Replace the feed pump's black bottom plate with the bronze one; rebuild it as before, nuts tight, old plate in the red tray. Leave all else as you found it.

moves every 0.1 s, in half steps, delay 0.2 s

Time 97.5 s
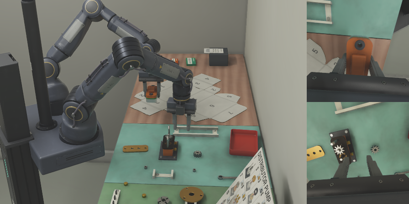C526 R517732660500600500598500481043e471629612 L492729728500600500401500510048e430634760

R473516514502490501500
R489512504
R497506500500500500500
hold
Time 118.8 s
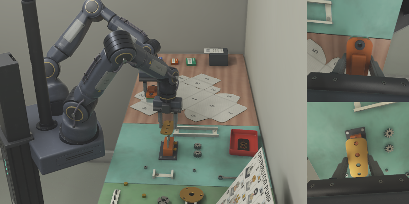C526 R509733661500600500599500486048e468627612 L493729728500600500401500510048e430634760

hold
hold
R496508502
R495518503
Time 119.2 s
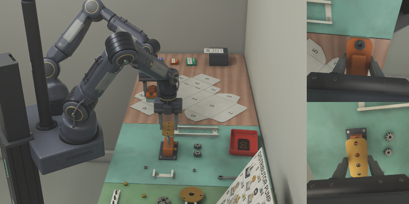C526 R509733661500600500600500490048e469628612 L492729728500600500401500510048e430634760

R496526502
R496530502
R497528500
R497524500
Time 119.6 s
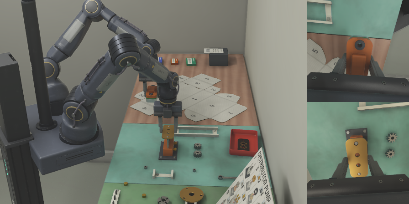C526 R508739661500600500600500490048e472630613 L492729728500600500401500510048e430634760

R497512500
hold
hold
hold
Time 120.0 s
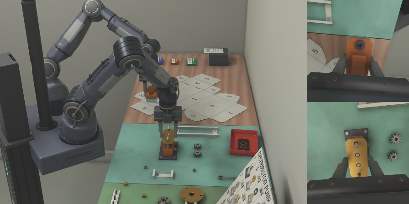C526 R508743661500600500600500490048e475632613 L492729728500600500401500510048e430634760

R499510502
R499524502
R497530500
R497526500
R497514500
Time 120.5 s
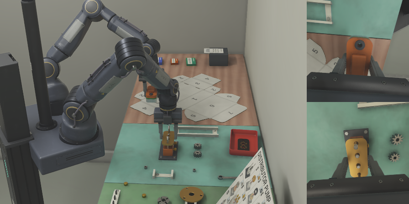C526 R509746661500600500600500490048e478634613 L492729728500600500401500510048e430634760

hold
R497498500
hold
R497500500500500500516
hold
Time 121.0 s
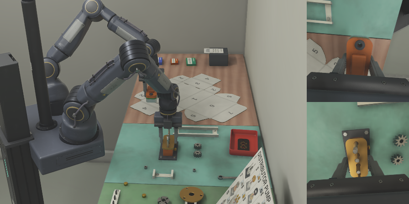C526 R508749661500600500600500490048e479635614 L492729728500600500401500510048e430634760

hold
hold
hold
hold
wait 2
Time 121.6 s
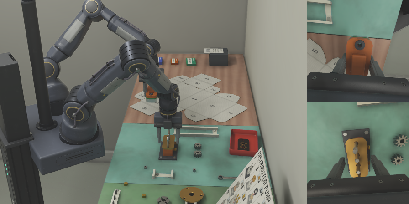C526 R509750661500600500600500490064e479636614 L492729728500600500401500510048e430634760

R497480500
R497460500
R496440502
R499432502
R507430503
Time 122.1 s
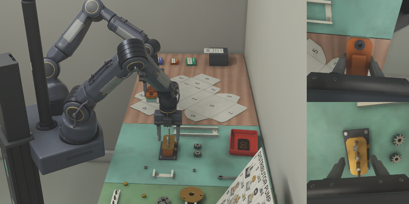C526 R508744661500600499600500490064e475632613 L492729728500600500401500510048e430634760

R520440503500500500479e481488495
R553464507
R586490511
R601520515
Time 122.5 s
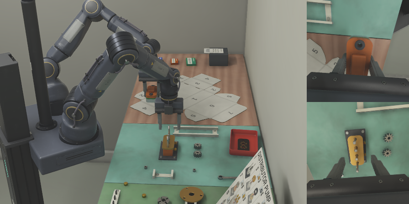C526 R512731662500600500600500490063e471629613 L492729728500600500401500510048e430634760

R598544512
R576566510
R555578508
R532572505e547558509
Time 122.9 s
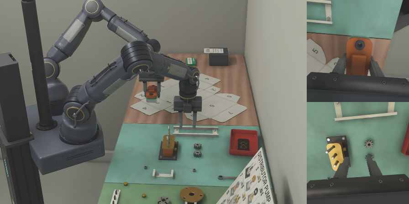C526 R533737665499600500600501490043e486642616 L493729728500600500401500510048e430634760

R512552502
R500526500501500498500
hold
hold
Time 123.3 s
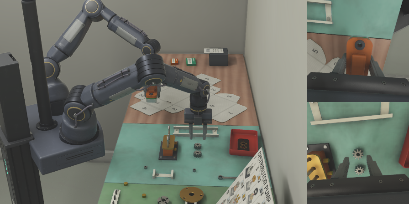C526 R539751665500600500600500490043e493650617 L492729728500600500401500510048e430634760

hold
R499516502
R499532502
R497538500
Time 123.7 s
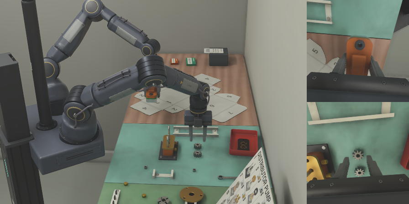C526 R539752666500600500600500490043e493651618 L492729728500600500401500510048e430634760

R496530502
R496516502
R497504500
hold
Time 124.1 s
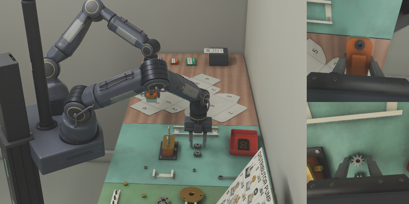C526 R539759666500600500600500490043e496654619 L492729728500600500401500510048e430634760

R497498500500500500460
R497498500500500500460
R497498500500500500460
hold
R496496502500500500460
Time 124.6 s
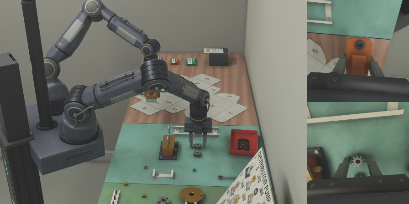C526 R539759665500600500600500490040e496655618 L492729728500600500401500510048e430634760

hold
R499498502
hold
hold
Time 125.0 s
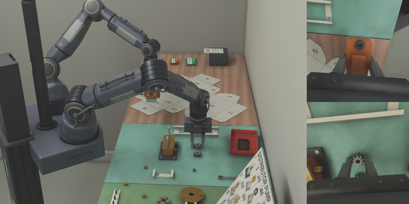C526 R539759666499600500600501490031e496655618 L492729728500600500401500510048e430634760

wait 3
R497480500
R494460501
R489436501
R479418501
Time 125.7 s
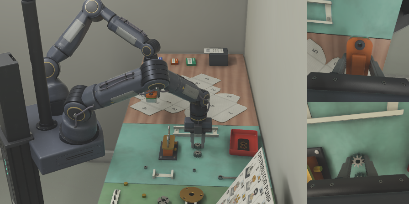C526 R539757666500600500600500490031e494652618 L493729728500600500401500510048e430634760

R459412500
R438420501e446442485
R419432499e439440484
R406448499500500500500e436442487
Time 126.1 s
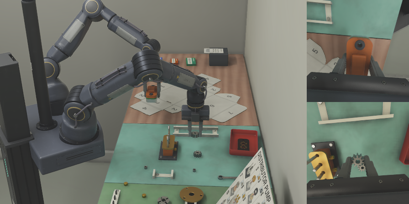C526 R533741666500600500600500490031e485640616 L492729728500600500401500510048e430634760

R406472499
R410492500
R439516500
R472532500
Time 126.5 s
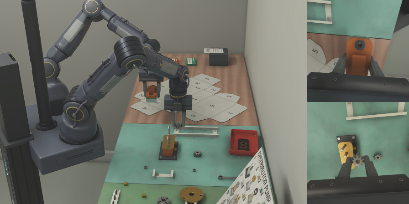C526 R514732665500600500600500490031e472629614 L492729728500600500401500510048e430634760

R492532501
R497520500
hold
hold
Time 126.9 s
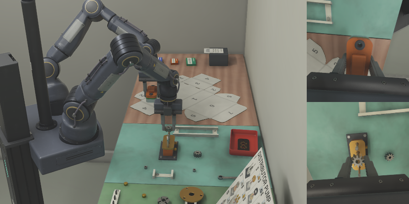C526 R509738665500600500600500490031e474630614 L493729728500600500401500510048e430634760

hold
hold
R497508500
R497520500
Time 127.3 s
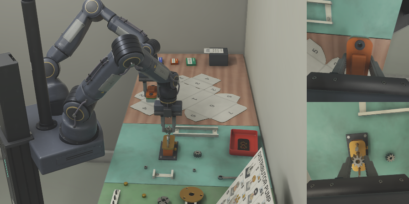C526 R509738665500600500600500490031e474630614 L492729728500600500401500510048e430634760

R497530500
R497532500
R497528500
R496522502
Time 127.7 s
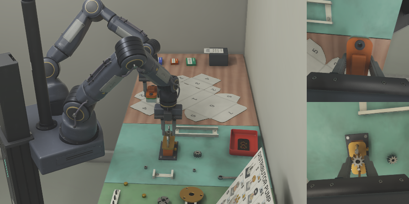C526 R509744664500600500600500490031e478633615 L492729728500600500401500510048e430634760

R497512500
hold
hold
R497500500500500500512
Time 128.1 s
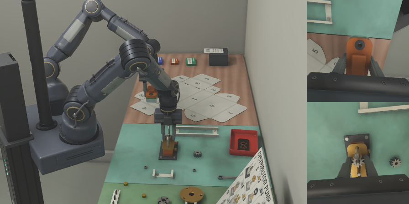C526 R509747665500600500600500490031e480635615 L492729728500600500401500510048e430634760

hold
hold
hold
hold
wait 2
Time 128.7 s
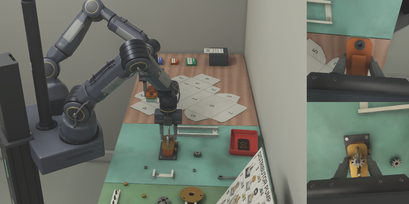C526 R509748665500600500600500490043e480635615 L492729728500600500401500510048e430634760

hold
R499480502
R499462502
R497444500e471478492
R498434499e463476491
R509440495500502500500
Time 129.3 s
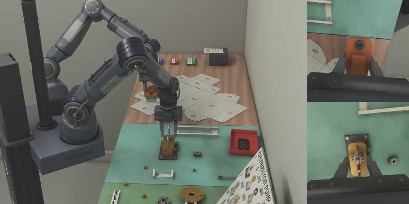C526 R509741665500600500600500490043e476632614 L492729728500600500401500510048e430634760

R526452487500504500500
R554476471500512500500
R578502460500518500500
R588528455500522500500
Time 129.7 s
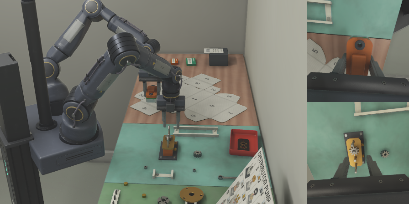C526 R515731662500600500599500486043e471629612 L492729728500600500401500510048e430634760

R584546457498526499500
R569564463498526499500
R553572473498524499500
R529564483498518499500e541548497
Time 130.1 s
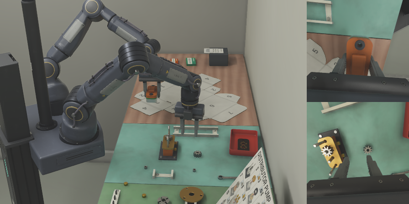C526 R533740653499600500595501469043e481639612 L493729728500600500401500510048e430634760

R512546494500510497500
R501522498
R497506500500502500500
hold
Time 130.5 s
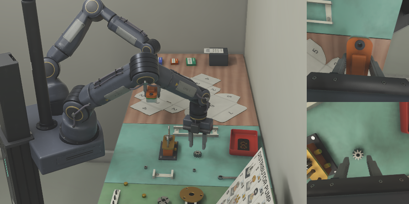C526 R538751651500600500592500461043e487646611 L492729728500600500401500510048e430634760

hold
hold
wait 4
R496514502
R496530502
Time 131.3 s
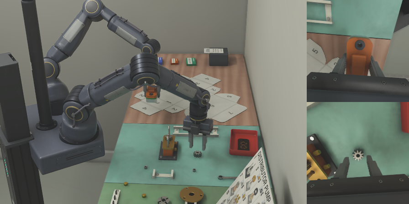C526 R537751651499600500592500460043e488646611 L492729728500600500401500510048e430634760

R497536500
R499532502
R497518500
hold
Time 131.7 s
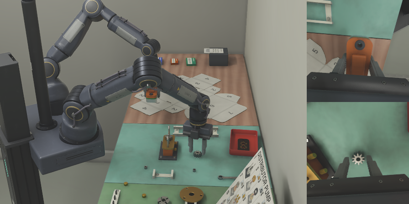C526 R537758651499600500592500460043e490650612 L492729728500600500401500510048e430634760

hold
R497498500501500498460
R499498502501500498460
R499496502498500499460
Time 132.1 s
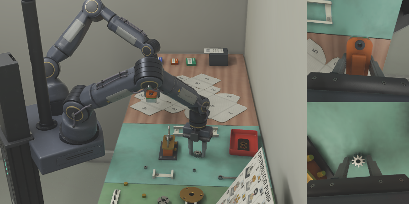C526 R537759651500600500592500460043e491650612 L492729728500600500401500510048e430634760

hold
R497498500500500500466
hold
hold
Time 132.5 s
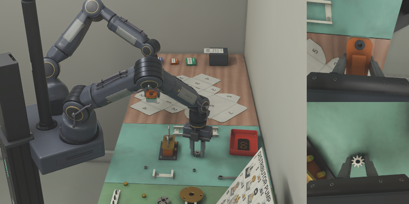C526 R537759651500600500592500460031e491650612 L492729728500600500401500510048e430634760

hold
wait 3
R497482500
R494462501
R487436503
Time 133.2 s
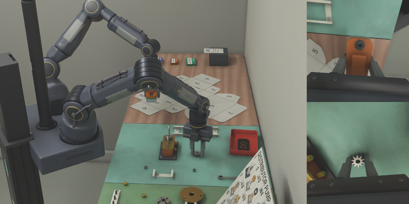C526 R537758651500600500592500460031e490649612 L493729728500600500401500510048e430634760

R478418505
R460414511
R438420517
R421430521e439444500
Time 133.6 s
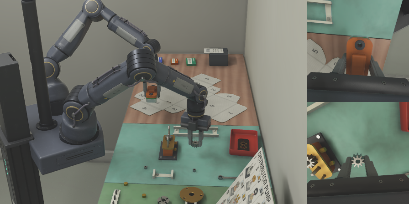C526 R533742652500600500592500460031e482639612 L492729728500600500401500510048e430634760

R413442522
R410466523
R414488521
R443518513
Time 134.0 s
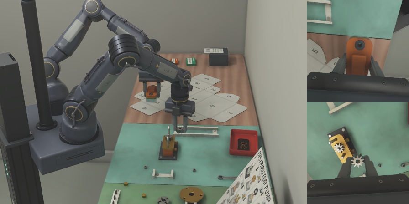C526 R515731656501600500592499460031e468627612 L492729728500600500401500510048e430634760

R474538507
R492536504
R497520500
hold
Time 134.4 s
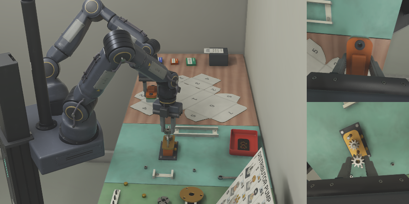C526 R508737658500600500592500460031e468627613 L493729728500600500401500510048e430634760

hold
hold
hold
R497508500
R497520500
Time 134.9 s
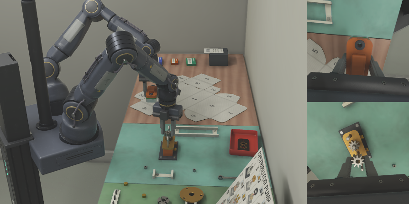C526 R508738658500600500592500460031e469627613 L492729728500600500401500510048e430634760

R497530500
R496532502
R497530500
R497524500
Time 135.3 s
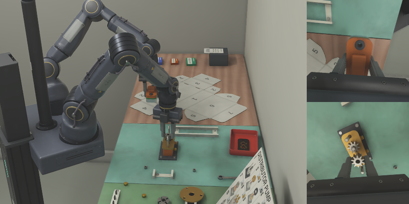C526 R508743658500600500592500460031e473630613 L492729728500600500401500510048e430634760

hold
R496502502
hold
hold
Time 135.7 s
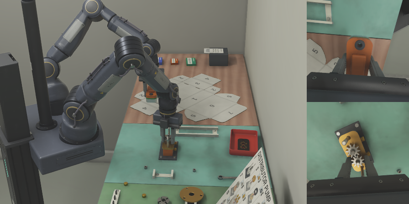C526 R508747658500600500592500460031e475632614 L492729728500600500401500510048e430634760

R497498500500500500512
hold
hold
hold
hold
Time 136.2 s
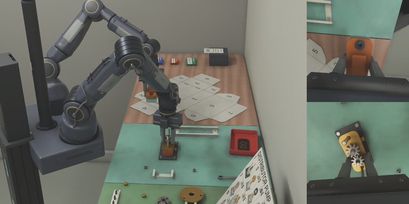C526 R508747658500600500592500460042e475632614 L492729728500600500401500510048e430634760

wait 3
R497482500 L500494484
R497464500 L505494465
R497448500 L510492436
R498438499500500500480e462478493 L516490416
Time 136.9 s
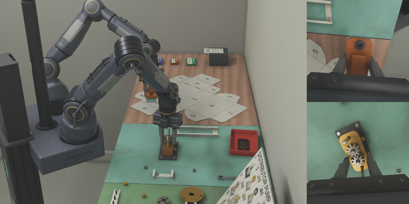C526 R508745658500600500592500460043e473630613 L493729726500600500401500510048e431634758

R506440489 L519492400
R514454476500496500500 L519492400
R530476453500492500500 L520494398
R545496428500488500500 L520494398
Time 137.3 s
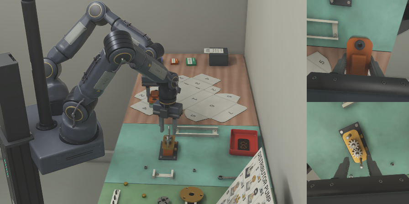C526 R509733656500600500592500460028e465625612 L497728707500600500401500510048e439638746

R554512417500484500500 L519496400
R554524417500480500500 L519498400
R551536421498478499500 L519500400
R547546425498478499500 L518504401
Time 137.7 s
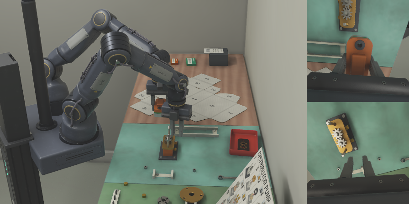C526 R520733641500600500595500470023e466629607 L502728686500600500401500510048e445644730

R540560437498480499500e539556465 L516510410
R533568449500482500500 L513514426
R518560471500488500500 L508514455
R506542489500492497500 L502510481
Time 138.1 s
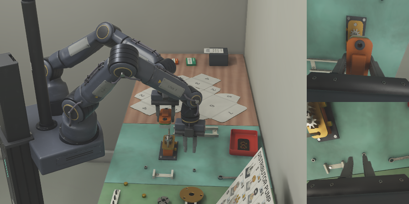C526 R530745626500600500599500485023e474640600 L507730666500600500401500510048e449654714

R498520499
hold
hold
L497496500
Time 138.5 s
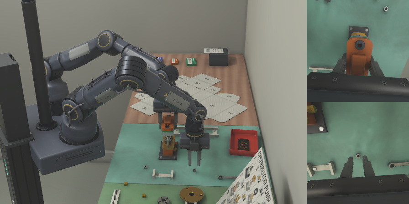C526 R532753624500600500600500490023e477643599 L508733661500600500401500510048e450657711

R499498502 L497498500
L497506500
L499516502
L497526503
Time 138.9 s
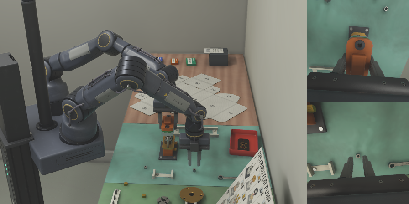C526 R532753624500600500599500490023e477643599 L508733661500600500401500510048e450657711

L496530502
L496528499
L497520500
L497508500
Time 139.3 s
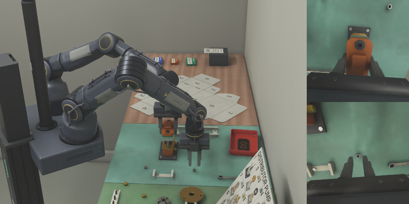C526 R532753624500600500599500490023e477643599 L508740661500600500401500510048e451660711

hold
hold
hold
L497506500
L496516502
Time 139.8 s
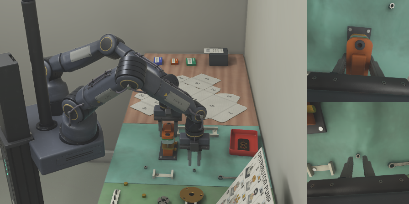C526 R532753624500600500599500490023e477643599 L508742661500600500401500510048e451661711

L496522502
L497518500
L497510500
hold
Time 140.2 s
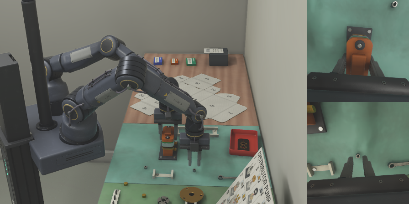C526 R532753624500600500599500490023e477643599 L508747661500600500401500510048e452663710

L496496502
hold
L496500502500500500517
hold
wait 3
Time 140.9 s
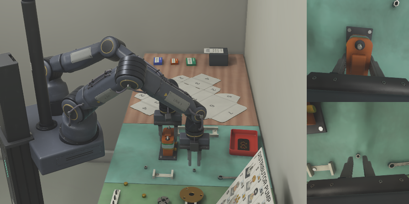C526 R532753624500600500599500490023e477643599 L508747661500600500401500510049e452663710

hold
hold
hold
R497510500 L497480500
R496522499500502500500 L497460500
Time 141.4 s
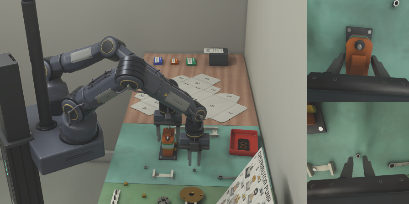C526 R532753624500600500599500490023e477643599 L508748661500600500401500510065e452663710

R497528500 L497442500
R497524500500500500477 L497436500
R497512500 L499448502
L499466502
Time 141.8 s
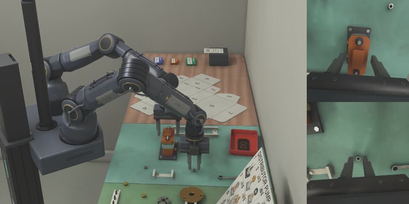C526 R532758623500600500599500489023e479646598 L508737661500600500401500510065e450658711

L496486502
hold
L496498502
hold
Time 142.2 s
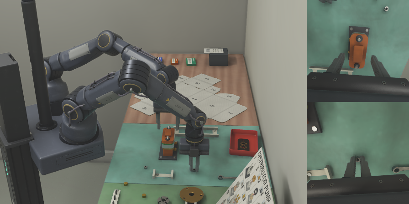C526 R532759623500600500599500489011e479647598 L508733661500600500401500510065e450657711

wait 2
R499484502 L495494516
R497466503500496500500 L491490537
R493446505500474500500 L486482566e497466562
R488434511500446500500 L479478586e490456579
